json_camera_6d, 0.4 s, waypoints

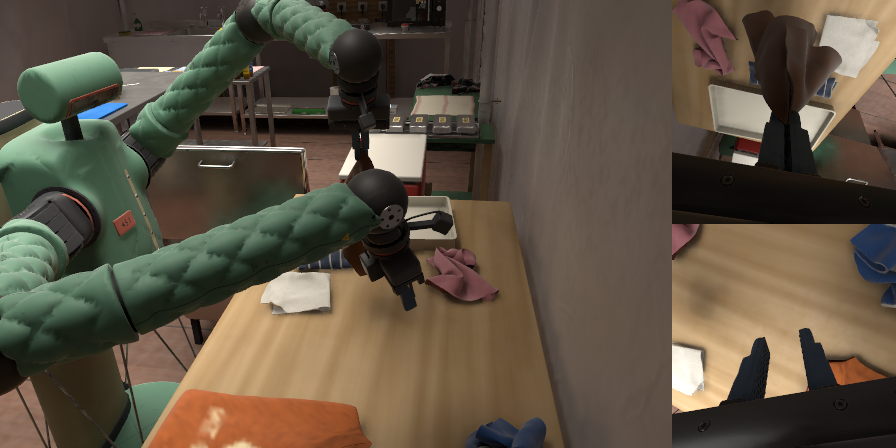R 109 113 878, 26 69 67, 36 58 -73, 30. L 50 -139 1066, 7 69 72, -99 0 11, 3. Base. Camera 746, -4 -89 -46
{"right": {"position": [0.109, 0.113, 0.878], "rotation": [0.896, -0.434, 0.092, 0.356, 0.580, -0.733], "gripper": 0.030}, "left": {"position": [0.050, -0.139, 1.066], "rotation": [-0.076, 0.724, -0.685, -0.994, -0.004, 0.106], "gripper": 0.003}, "base": [0.000, 0.000, 0.000]}

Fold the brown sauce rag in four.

{"right": {"position": [0.099, 0.092, 0.893], "rotation": [0.768, -0.627, 0.131, 0.556, 0.552, -0.621], "gripper": 0.030}, "left": {"position": [0.050, -0.140, 1.068], "rotation": [-0.071, 0.762, -0.644, -0.994, -0.004, 0.106], "gripper": 0.005}, "base": [0.000, 0.000, 0.000]}
